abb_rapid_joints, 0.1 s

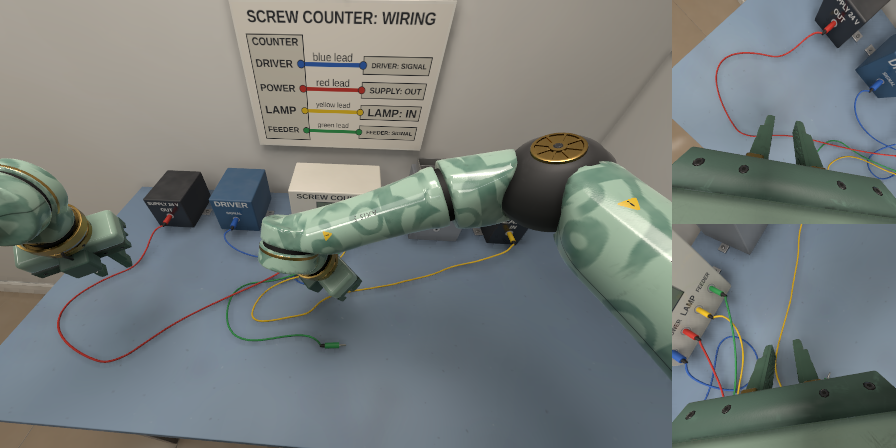R joints 99 -5 -113 91 -142 112 -69, 449 2 102, 32 -38 -87, -76 -65 0, 26. L joints 111 84 -111 130 95 -96 112, 406 406 170, 28 20 -94, 57 -82 0, 27. Torso joints 321. Base. Head 4 46. Camera 153 6 558, 69 4 -72, 6 -100 0
T_ROB_R: MoveAbsJ [98.7,-5.2,-113.0,90.5,-142.4,112.1,-68.7], vmax, fine, tool0;
T_ROB_R: g_MoveTo 25.8;
T_ROB_L: MoveAbsJ [110.8,84.2,-111.3,129.8,94.9,-96.1,112.1], vmax, fine, tool0;
T_ROB_L: g_MoveTo 26.7;
Set_torso [321.4];
Set_base [0.0,0.0,0.0];
Set_head [3.7,46.0];

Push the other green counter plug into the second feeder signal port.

T_ROB_R: MoveAbsJ [94.4,-9.5,-111.1,87.1,-142.7,121.4,-58.4], vmax, fine, tool0;
T_ROB_L: MoveAbsJ [110.5,84.0,-111.4,129.7,94.6,-95.8,112.1], vmax, fine, tool0;
Set_torso [322.9];
